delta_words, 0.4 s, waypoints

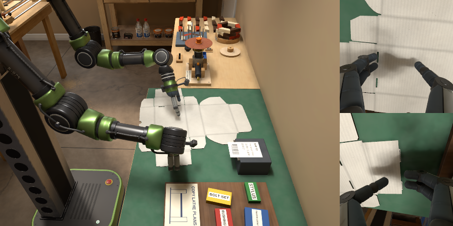R -10 789 670, -1 99 14, 5 14 -99, 30, tips 0 -24 130, 12 23 130, -12 23 130. L 12 769 984, 23 97 5, 5 4 -100, 80, tips 0 49 146, 12 -48 147, -12 -48 147. Base. Camera 813, -2 64 77, 100 3 0

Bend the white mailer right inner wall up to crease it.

R left 1 down 24 away 7 tipaway 0 open 1t500500500i500499499m500499499 L right 1 down 38 near 1 cw 1 close 1t500499500i500500499m500500499 B500500500
